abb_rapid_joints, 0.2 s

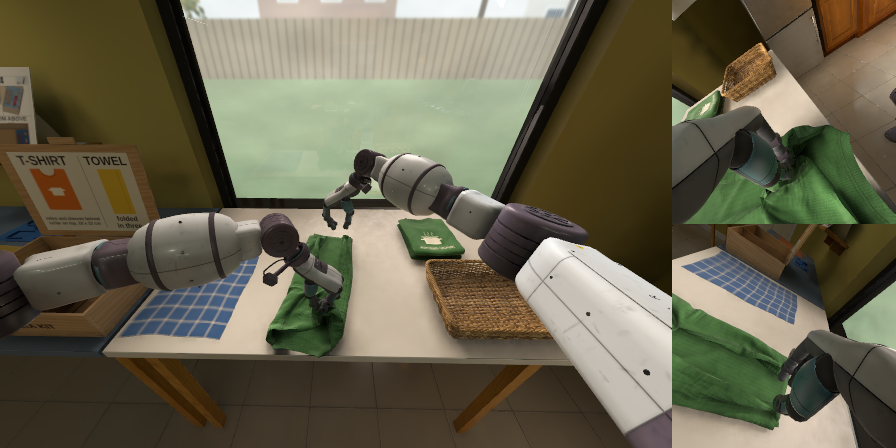R joints 108 19 -77 55 98 -69 -46, 918 -14 101, -2 -10 -100, 23 97 -10, 24, tips 21 36 153, 30 80 155, 6 81 154. L joints 103 45 -87 112 88 -59 -25, 612 42 40, 0 12 -99, -3 99 12, 0, tips 21 -47 154, 31 -62 155, 6 -62 156. Torso joints 413. Base. Head 0 35. Camera 232 0 582, 82 0 -57, 0 -100 0
T_ROB_R: MoveAbsJ [107.9,18.8,-76.7,54.9,97.6,-68.6,-45.8], vmax, fine, tool0;
T_ROB_R: g_MoveTo 24.4;
T_ROB_R: Set_thumb [21.4,35.8,153.3];
T_ROB_R: Set_index [29.8,80.5,154.9];
T_ROB_R: Set_middle [5.6,80.8,154.3];
T_ROB_L: MoveAbsJ [103.1,44.6,-87.4,111.6,88.4,-58.6,-25.1], vmax, fine, tool0;
T_ROB_L: g_MoveTo 0.0;
T_ROB_L: Set_thumb [20.9,-46.7,154.1];
T_ROB_L: Set_index [30.9,-61.6,154.7];
T_ROB_L: Set_middle [5.6,-62.1,155.6];
Set_torso [412.6];
Set_base [0.0,0.0,0.0];
Set_head [0.0,34.9];

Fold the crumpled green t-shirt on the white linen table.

T_ROB_R: g_MoveTo 24.2;
T_ROB_R: Set_thumb [21.3,35.6,153.3];
T_ROB_R: Set_index [29.9,80.6,154.7];
T_ROB_L: Set_thumb [24.2,-75.9,142.4];
T_ROB_L: Set_index [28.9,-43.7,147.1];
T_ROB_L: Set_middle [6.5,-51.3,149.9];
Set_base [0.0,-0.1,0.0];
